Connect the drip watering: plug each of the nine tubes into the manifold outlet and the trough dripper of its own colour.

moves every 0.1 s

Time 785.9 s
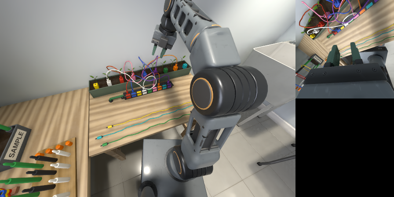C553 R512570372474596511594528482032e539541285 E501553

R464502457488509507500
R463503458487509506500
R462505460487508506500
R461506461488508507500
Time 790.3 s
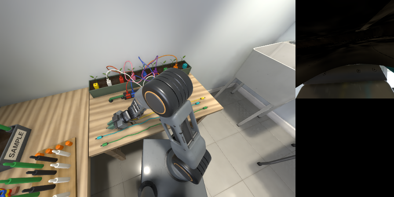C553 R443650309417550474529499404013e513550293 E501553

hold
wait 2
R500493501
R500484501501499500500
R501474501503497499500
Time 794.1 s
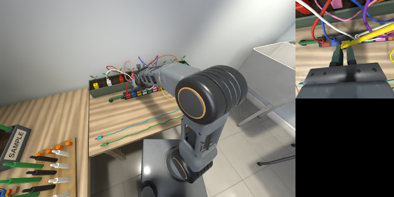C553 R486628371481587546593500538013e531542284 E501553

R497518504
R499510502
hold
hold
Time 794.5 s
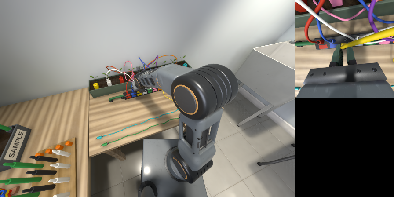C553 R485632372481587546592500538013e529543287 E501553

hold
hold
hold
hold
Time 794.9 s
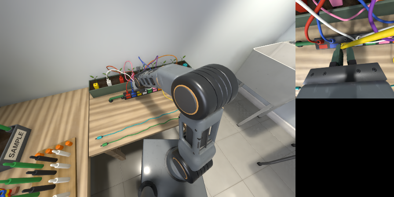C553 R485632372481587546592500538013e529543287 E501553

R499506505499500502500
R498512510499500503500
R498513509
R498509505
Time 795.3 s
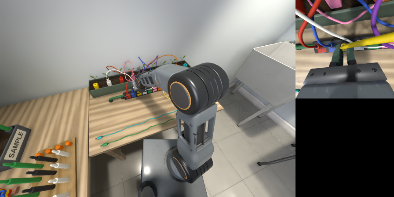C553 R485636375479587545592503538013e528544291 E501553

R499506502
R499505502
R500506501
R500507500
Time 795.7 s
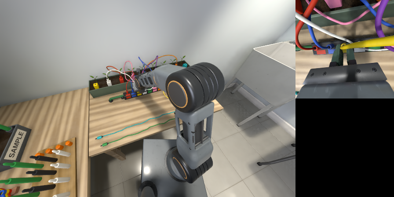C553 R484638376479586546592503538013e527545292 E501553

hold
hold
hold
hold
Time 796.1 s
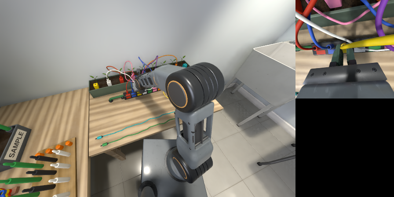C553 R484638376479586546592503538013e527545293 E501553

R501509499497500499500
R501513498
R501515499497500499500
R501517498496500498500
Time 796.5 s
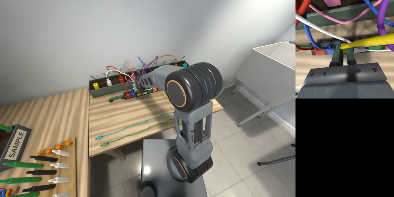C552 R484640376478586546592503538013e527546294 E501553

R501520498
R501523498495500498500
R501521498
hold
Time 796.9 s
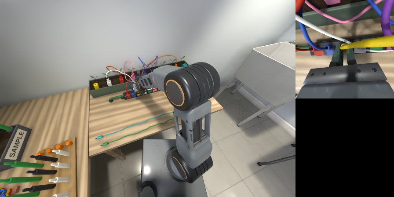C552 R484641376479586546592503538013e526546295 E501553

R501521498
hold
R501515498495500498500
R501509498497500499500
R500503499498500500500
